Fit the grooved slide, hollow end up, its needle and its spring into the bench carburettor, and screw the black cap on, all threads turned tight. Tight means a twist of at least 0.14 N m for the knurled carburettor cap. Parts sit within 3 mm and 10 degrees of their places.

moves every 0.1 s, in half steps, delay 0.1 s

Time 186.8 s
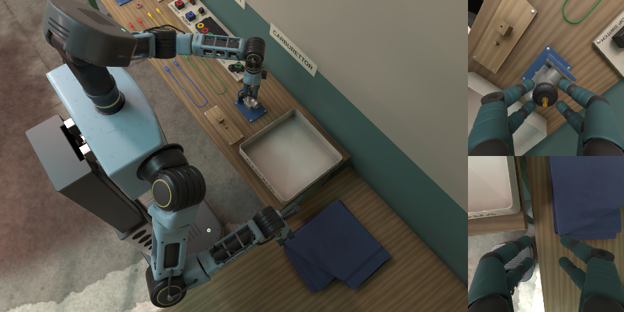C566 R539775307525596515551500414040t519472631i519528631m481528631r481472631e458726261 L519772438500600499502501600032t519524631i519476631m481476631r481524631e442714443

L497498501502388501500
L497498501500426500500
hold
hold
hold
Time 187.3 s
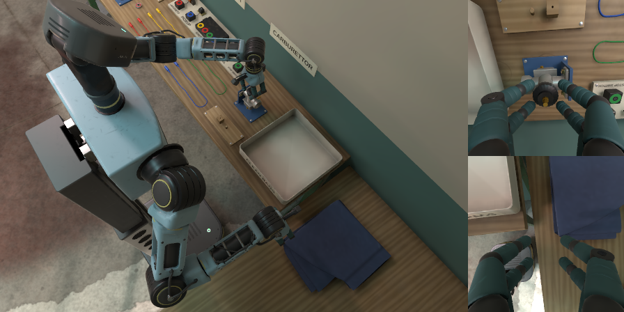C566 R539775307525596515551500414040t519472631i519528631m481528631r481472631e458726261 L519772438500600499444501583032t519524631i519476631m481476631r481524631e442716441

hold
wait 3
L497502501
hold
hold
hold
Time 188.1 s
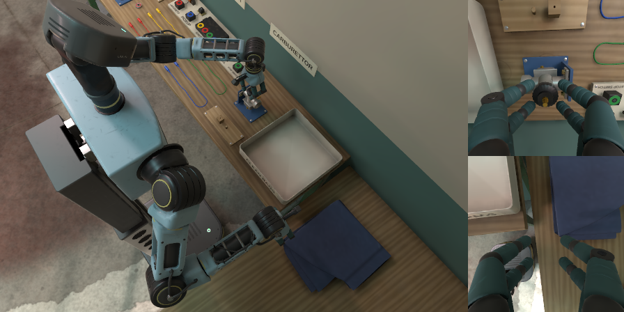C566 R539775307525596515551500414040t519472631i519528631m481528631r481472631e458726261 L519772438500600499444501583032t519524631i519476631m481476631r481524631e442716441

Lt500499500i500501500m500501500r500498500
Lt500495500i500505500m500505500r500494500
hold
Lt500495500i500505500m500505500r500494500
Lt500495500i500505500m500505500
Lt500497499i500506498m500505499r500494498
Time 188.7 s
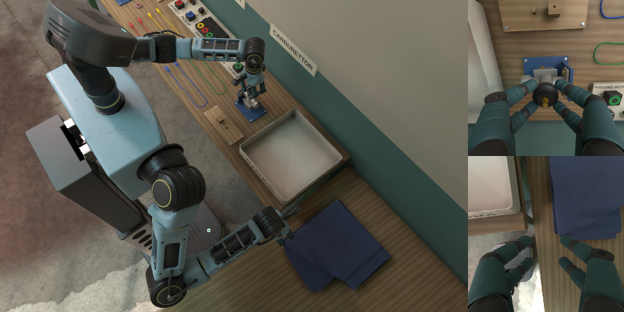C566 R539775307525596515551500414040t519472631i519528631m481528631r481472631e458726261 L519772438500600499444501583021t519518631i519481631m481481631r481517632e442716441

Lt500494497i500512495m500511496r500488495
Lt499491496i500516494m500514494r500484493
L497498501i500514495r500486494
L497496501500520500500t500495498i500511496m500510496r500489496
L497496501500554500500i500511496
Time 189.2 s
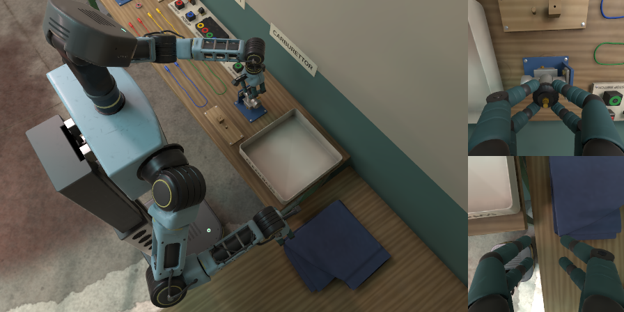C566 R539775307525596515551500414040t519472631i519528631m481528631r481472631e458726261 L519772438500600499444501583016t519516630i519483630m481484630r481515630e442716441

L497496501500590500500
L497496501501616498500
L497498501501630498500t499493498i500514495m500512496r500486495
L497498501500636500500i500515494m500513495r500484494
L497498501500638500500t499491497i500517493m500516494r500483493
